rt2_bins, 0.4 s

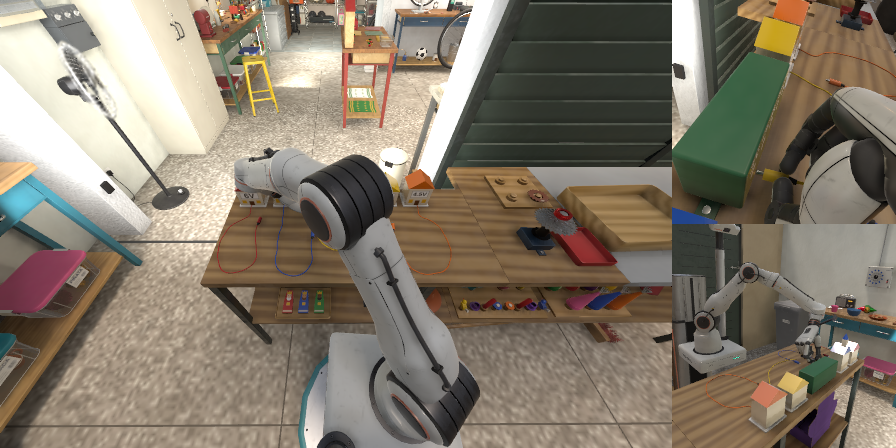R 612 286 902, 38 -1 -93, -2 -100 0, 0, tips 25 53 154, 26 81 156, 9 63 91, -14 61 81, -31 58 74. Camera 19 163 1516, 64 4 -77, 6 -100 0

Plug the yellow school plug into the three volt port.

0 129 128 128 128 128 128 254 129 129 128 128 126 127 128 128 128 128 128 129 128 128 128
